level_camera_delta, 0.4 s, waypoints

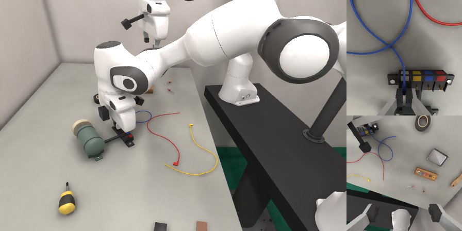R -66 254 796, -1 100 -4, -45 3 89, 80. L -165 477 569, 0 100 0, 63 0 -78, 4. Camera 514, 5 60 80, 100 -8 0

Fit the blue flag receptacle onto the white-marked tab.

R500500500 L500498500500500500515
